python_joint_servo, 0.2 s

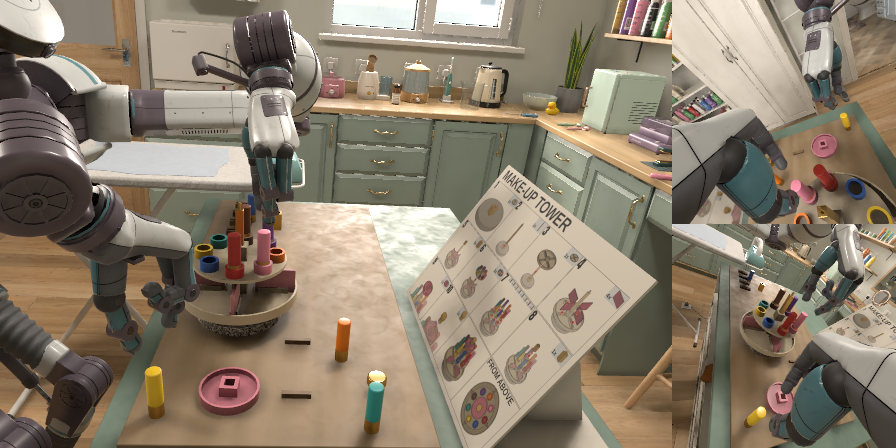R joints 127 76 -76 116 117 -71 -32, 609 -294 991, 0 2 -100, 30 95 2, 19, tips 21 31 154, 23 85 155, 9 55 93. L joints 125 32 -64 112 85 -80 24, 660 -62 1061, -1 0 -100, -56 83 0, 18, tips 22 -31 153, 23 -85 155, 8 -54 92. Torso joints 283. Camera 907 -739 1343, -19 90 -39, 97 23 7
right.servo_j([2.225, 1.329, -1.327, 2.027, 2.048, -1.240, -0.564])
right.gripper.move(0.019)
right.move_thumb(0.021, 0.031, 0.154)
right.move_index(0.023, 0.085, 0.155)
right.move_middle(0.009, 0.055, 0.093)
left.servo_j([2.185, 0.562, -1.117, 1.955, 1.475, -1.394, 0.414])
left.gripper.move(0.018)
left.move_thumb(0.022, -0.031, 0.153)
left.move_index(0.023, -0.085, 0.155)
left.move_middle(0.008, -0.054, 0.092)
torso.move(0.283)

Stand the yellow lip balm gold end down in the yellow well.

right.servo_j([2.167, 1.354, -1.344, 2.070, 2.008, -1.159, -0.557])
right.gripper.move(0.018)
right.move_thumb(0.021, 0.030, 0.153)
left.servo_j([2.166, 0.651, -1.070, 2.004, 1.542, -1.406, 0.344])
left.gripper.move(0.019)
left.move_thumb(0.022, -0.030, 0.153)
left.move_index(0.023, -0.086, 0.155)
left.move_middle(0.008, -0.055, 0.093)
